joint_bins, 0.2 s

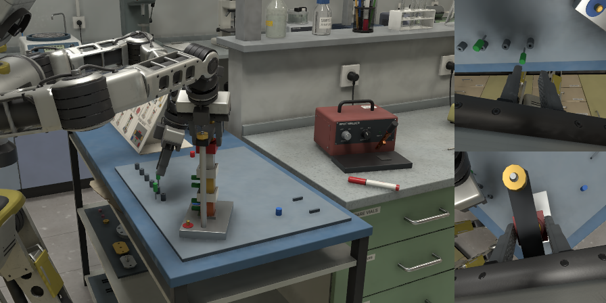R joints 101 10 -92 70 -70 74 -28, 503 63 222, 2 38 -92, 100 -5 0, 44. L joints 100 44 -109 104 -68 83 67, 372 173 104, -32 -7 -95, 20 -98 0, 27. Torso joints 431. Base. Camera 627 -1059 607, -6 94 -34, 100 7 0

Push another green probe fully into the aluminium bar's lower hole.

128 128 128 128 128 128 128 81 121 129 129 112 145 139 118 63 128 128 128 128
